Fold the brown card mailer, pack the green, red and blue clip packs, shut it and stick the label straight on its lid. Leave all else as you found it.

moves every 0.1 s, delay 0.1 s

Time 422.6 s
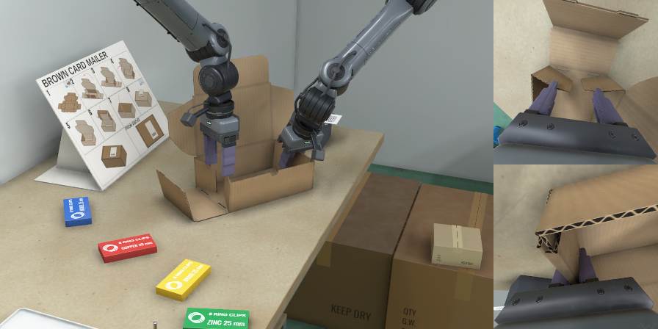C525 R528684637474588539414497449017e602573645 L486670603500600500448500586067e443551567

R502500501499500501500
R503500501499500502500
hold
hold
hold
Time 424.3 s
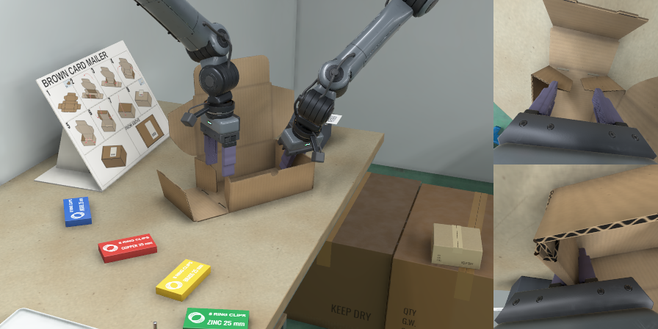C525 R528685637476589539414499449015e601575643 L486670603500600500448500586067e443551566

Re491503496
hold
hold
R500511501503500501507 L499505498500500500513
L498505499
hold
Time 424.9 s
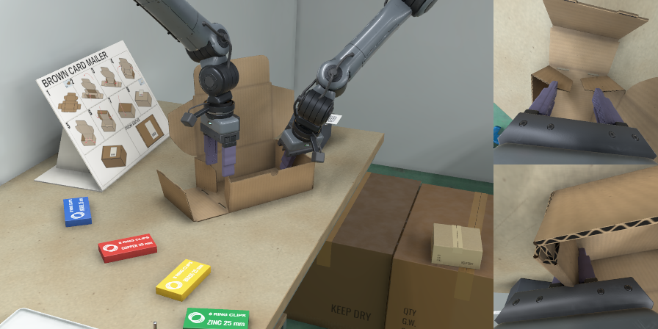C525 R528686637476589538414499449015e600575644 L486670603500600500448500586067e443551566

R500510501
R501503501 L496507499
R501496501 L496507499500500500497
R500495501 L496508499
R500497501502500501500 L496509499
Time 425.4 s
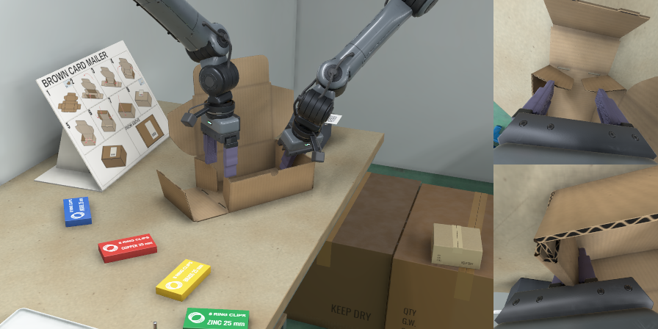C525 R528685637476589538414499449015e601575644 L486670603501600500449500586079e443551566

R500498501 L497510499499499501497
hold
L498510499500499500497
hold
hold
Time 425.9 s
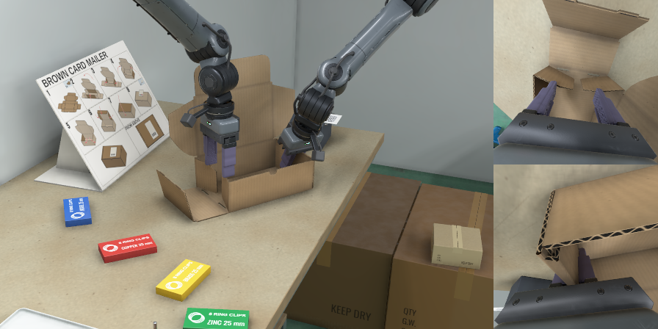C525 R528685637476589539414499449015e601574644 L486670603501600501449500586071e443551566

R500499501501500501507 L499509498499500500497
L500509497
L501508496498499499496
L502508495e503502503
R501500501 L502507496499500499500
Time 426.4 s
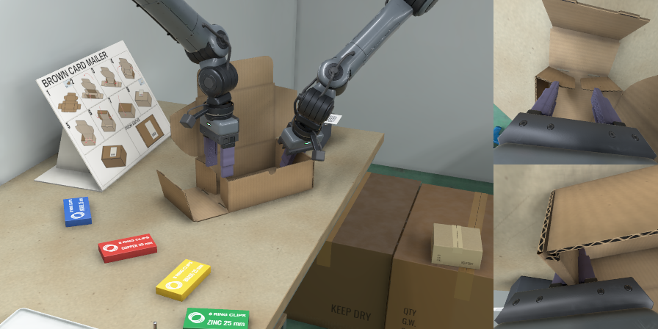C525 R528684637476589539414499449015e601574644 L486671602501600499448501586062e443551567

hold
hold
hold
R501503501
R501507501
R501509500502501500500
